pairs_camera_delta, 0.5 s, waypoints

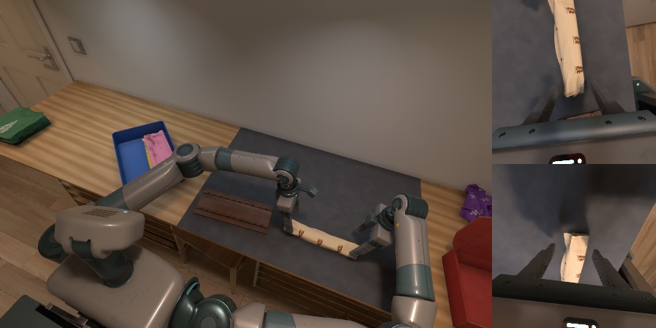R 386 273 925, -24 58 77, -39 67 -63, 86. L 174 208 975, 20 73 66, -39 67 -63, 75. Base. Camera 1820, 3 -67 -74

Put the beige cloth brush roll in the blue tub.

R: position x=-5 y=+35 z=+36 rotation rx=-0.1 ry=+0.4 rz=+0.4 | L: position x=-2 y=+31 z=+38 rotation rx=-0.6 ry=+0.3 rz=+0.3 | base forward=+0 left=+0 turn_left=+0.0
